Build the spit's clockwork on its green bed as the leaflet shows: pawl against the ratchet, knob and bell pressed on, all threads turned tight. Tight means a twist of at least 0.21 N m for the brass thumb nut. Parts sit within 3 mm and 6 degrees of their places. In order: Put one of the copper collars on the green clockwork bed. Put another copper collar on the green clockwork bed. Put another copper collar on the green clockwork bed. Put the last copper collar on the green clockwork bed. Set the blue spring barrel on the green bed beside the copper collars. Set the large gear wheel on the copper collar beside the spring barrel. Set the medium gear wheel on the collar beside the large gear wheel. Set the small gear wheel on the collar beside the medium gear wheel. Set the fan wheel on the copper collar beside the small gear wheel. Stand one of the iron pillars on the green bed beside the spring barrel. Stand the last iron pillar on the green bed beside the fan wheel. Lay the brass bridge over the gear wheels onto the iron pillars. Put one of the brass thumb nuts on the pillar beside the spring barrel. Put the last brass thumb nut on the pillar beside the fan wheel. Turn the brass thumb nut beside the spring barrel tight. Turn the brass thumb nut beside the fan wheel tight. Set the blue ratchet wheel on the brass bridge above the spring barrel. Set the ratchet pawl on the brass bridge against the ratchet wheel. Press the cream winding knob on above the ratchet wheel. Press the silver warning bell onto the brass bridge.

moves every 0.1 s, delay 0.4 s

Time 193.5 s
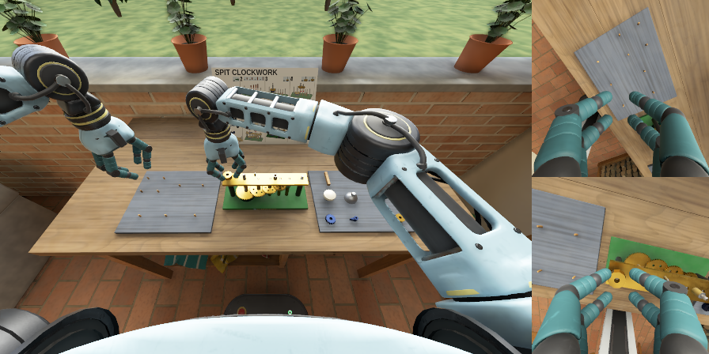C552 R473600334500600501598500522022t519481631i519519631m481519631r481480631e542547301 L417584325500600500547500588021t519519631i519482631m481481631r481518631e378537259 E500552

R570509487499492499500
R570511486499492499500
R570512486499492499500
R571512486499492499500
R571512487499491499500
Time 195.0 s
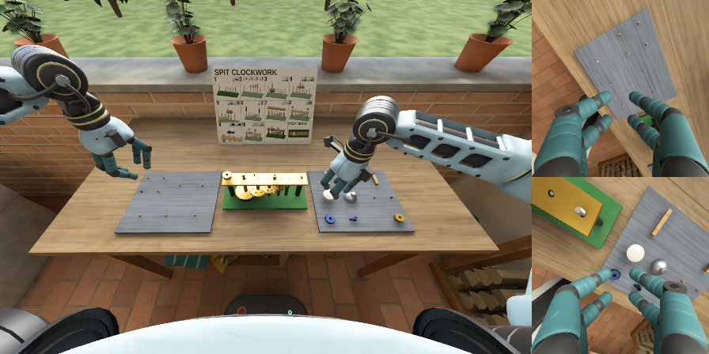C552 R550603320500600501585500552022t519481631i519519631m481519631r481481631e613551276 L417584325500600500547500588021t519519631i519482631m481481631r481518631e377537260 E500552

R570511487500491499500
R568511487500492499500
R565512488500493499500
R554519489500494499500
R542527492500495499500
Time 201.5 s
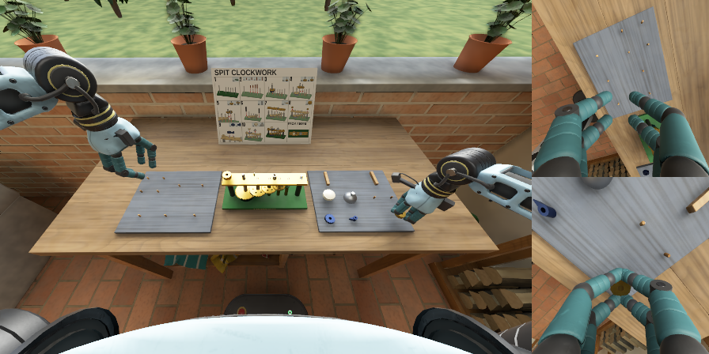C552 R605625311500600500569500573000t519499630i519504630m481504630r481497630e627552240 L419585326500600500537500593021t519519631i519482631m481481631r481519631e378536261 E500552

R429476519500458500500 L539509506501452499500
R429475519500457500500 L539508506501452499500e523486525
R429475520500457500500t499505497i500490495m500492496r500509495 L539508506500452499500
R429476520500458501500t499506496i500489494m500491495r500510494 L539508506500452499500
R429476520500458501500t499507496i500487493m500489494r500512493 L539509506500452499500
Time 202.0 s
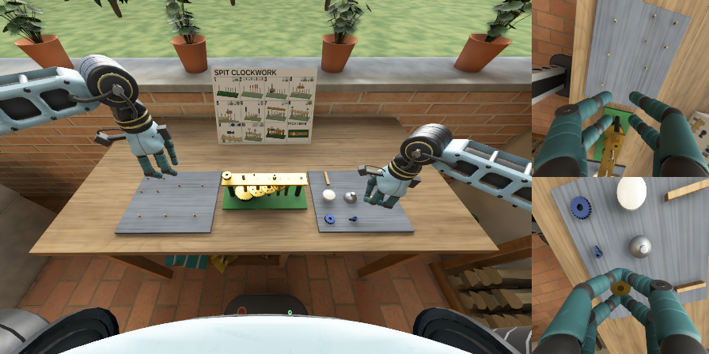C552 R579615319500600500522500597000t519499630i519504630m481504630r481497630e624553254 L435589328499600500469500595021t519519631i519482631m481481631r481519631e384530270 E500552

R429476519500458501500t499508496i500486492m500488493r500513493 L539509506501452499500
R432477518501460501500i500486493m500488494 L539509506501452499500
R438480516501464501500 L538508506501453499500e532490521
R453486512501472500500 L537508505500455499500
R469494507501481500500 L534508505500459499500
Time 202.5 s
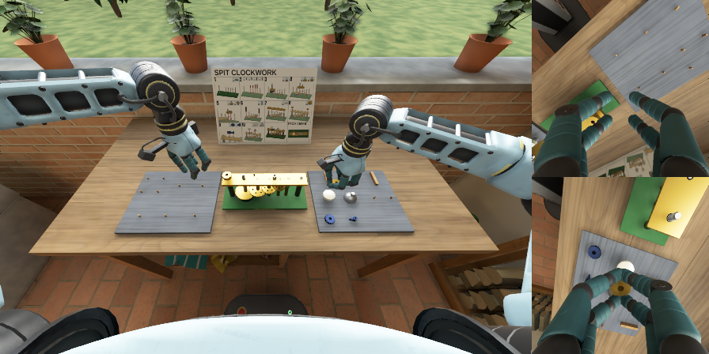C552 R553606327500600500468500595000t519498629i519504630m481503629r481497629e611551278 L450592331499600500420500560021t519519631i519481631m481481631r481519631e394525280 E500552

R484499503 L527509503500468499500
R493502501 L518508502501478500500
R498503500r500512493 L509507501501488500500
Rt499505498i500491495m500493496r500508496 L503506500
R500501499
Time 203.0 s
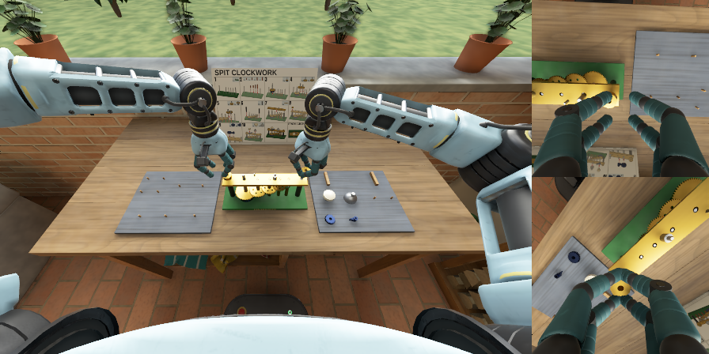C552 R529599334501600500427501568000t520498630i519504630m481503630r481497630e594549293 L467597334500600499400500493021t519519631i519481631m481481631r481519631e407522288 E500552

L500502499
hold
hold
hold
hold
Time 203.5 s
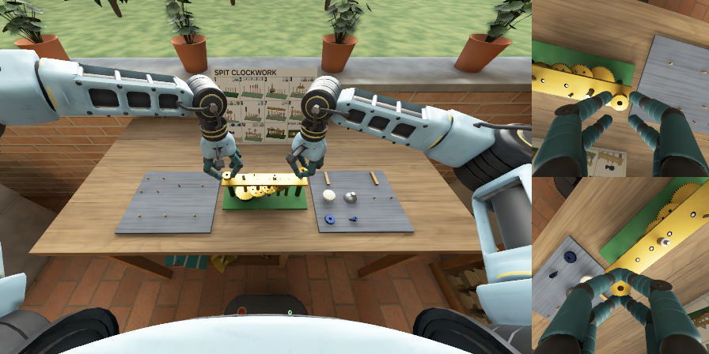C552 R528600334500600500426500567000t520499630i519504630m481503629r481497630e593549294 L470599334500600500402500478021t519519631i519481631m481481631r481519631e411522291 E500552

hold
hold
R500499499500499500500
hold
hold
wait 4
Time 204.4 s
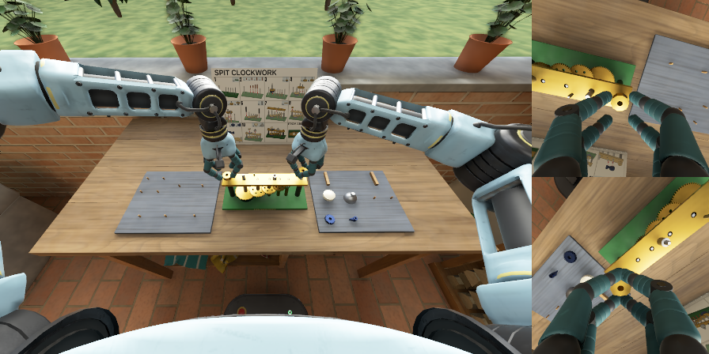C552 R528600334500600500425500566000t520499630i519504630m481503629r481497630e593549294 L470600334500600500402500478021t519519631i519481631m481481631r481519631e411522291 E500552

R500500498 L500502499
R500501498 L501505499
R500503498 L501509499
R500506498 L500510499
R500508498i500491496 L500510499
R500509498 L500509499
R500508499 L500506499
R500506499
R500504499
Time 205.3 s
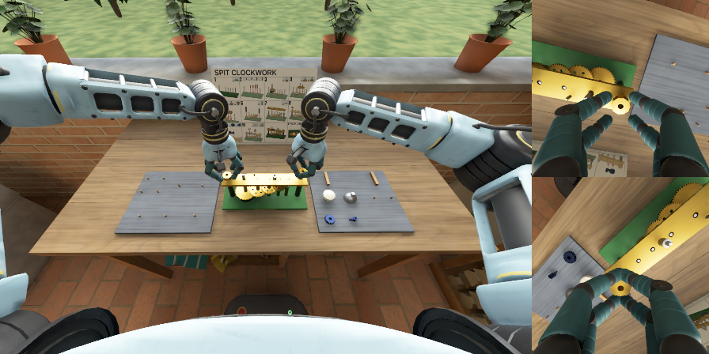C552 R528601334500600500425500566000t520499630i519504630m481503629r481497630e593550294 L471602334500600500402500478021t519519631i519481631m481481631r481519631e412523292 E500552

Rt499504498m500494497r500507497 L500501498
hold
Rm500493497r500508496
L499499499
Rt499505497i500490495
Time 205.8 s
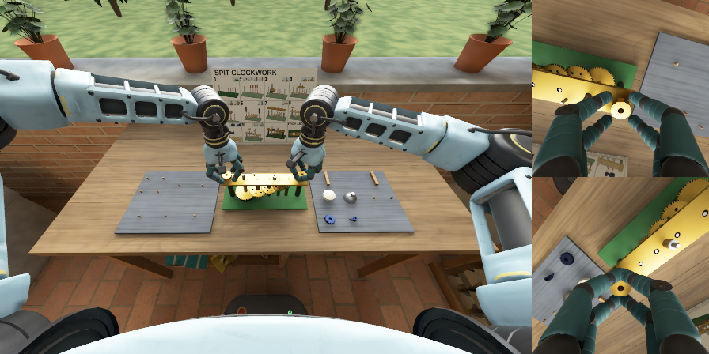C552 R528604334500600500425500566000t520499630i519504630m481503629r481497630e593551293 L471605334500600500402500478021t519519631i519481631m481481631r481519631e412524292 E500552

Rt499506497i500489495m500491496r500510495
Rt499505497i500490495m500492496r500509495
Rt499511494i500481489m500483490r500518489 Lt500495500i500505500m500504500r500495500
Rt499518488i500471479m500474481r500527480
Rt499521486i500468475m500470477r500531476 Lt500495500i500505500m500504500r500495500
Rt499518489i500470479m500473481r500528480 Lt500495500i500505500m500504500r500495500
Rt499517490i500471480m500474482r500527482 Lt500495500i500505500m500504500r500495500
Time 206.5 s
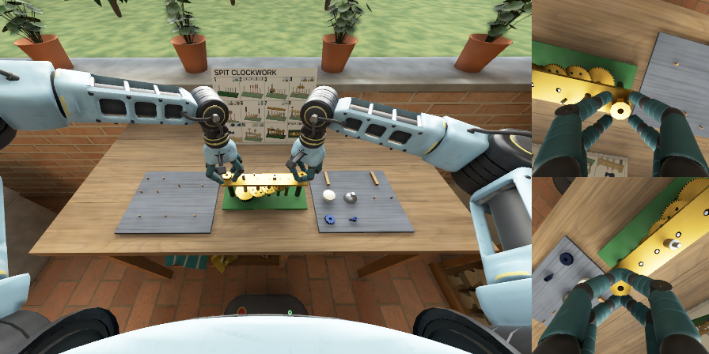C552 R528605334500600500425500566000t520499630i519504630m481503630r481497630e593551293 L471605334500600500402500478021t519519631i519482631m481481631r481519631e412524292 E500552

Rt499515491i500472482m500476484r500525483 Lt500495500i500505500m500504500r500495500
Rt498516490i500471480m500474482r500526481 Lt500495500i500505500m500504500r500495500
Rt498519488i500467476m500471479r500530477 Lt500495500i500505500m500504500r500495500
Rt498521486i500464472m500469475r500532474 Lt500495500i500505500m500504500r500495500
Lm500504501
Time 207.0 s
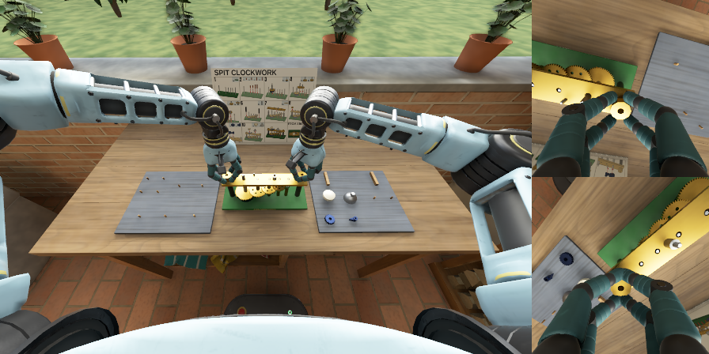C552 R528605334500600500425500566000t520499629i519506631m481503629r481497630e593551293 L470605334500600500402500478007t519511631i519488631m481487631r481512631e412524292 E500552

Rt498522485i500463469m500467473r500534472 Lm500504500
Ri500462469 Lt500493497i500510496m500507497r500491496
Lt500485492i500523487m500520489r500478488
Rt499523485 Lt500478487i500533478m500530480r500468479
R499499499500513500500t499521485 L500499499500512500500t499477485i500534474m500531476r500466474
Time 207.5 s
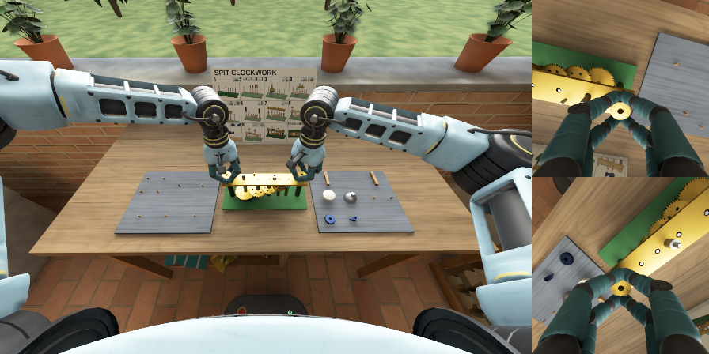C552 R528605334500600500425500566000t520500629i519507632m481503629r481497630e593551293 L470605334500600500402500478000t519506632i519493632m481492631r481507632e412524292 E500552

R499499499500534500500t498523485m500468474r500535470e499497501 L500499498500534500500t499482489i500529480m500525483r500473481
R499499498500554500500t498521485 L500499498500554500500t499485491i500526483m500520487r500476484
R499499498500566500500t498522485r500536470 L500499498500566499500t499484491i500528481m500522486r500473482
R499499498500570500500t498521485i500460468 L500499498500570500500t499482488i500532476m500525482r500470478
R499499499501571500500t498522485 L500499498500571500500t498478485i500537470m500530476r500464471e497509502
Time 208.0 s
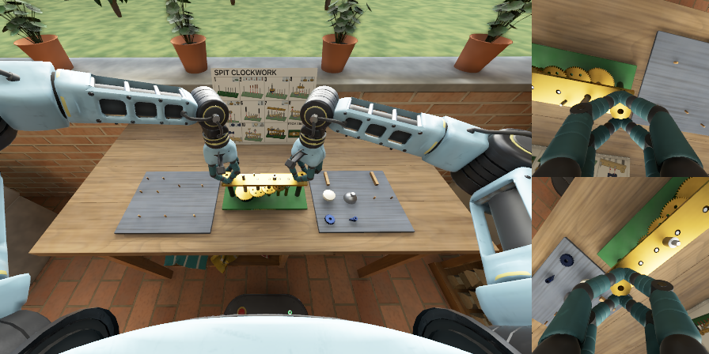C552 R528605334500600500430500571000t520500628i519508632m481502629r481496631e593551293 L470605334500600500401500485000t520502630i519496631m481497629r481503631e412524292 E500552

R499499499501572500500 L500499498500571500500t498478484i500538468m500531474r500463469
R500499499501572500500 L500499499500571500500t498478485
R500499499501572501500 L500499499500571500500m500531475
R500499499501572500500m500470476 L500500499500571500500i500540467e498506501
R500499499500572500500r500537469 L500500499500572500500
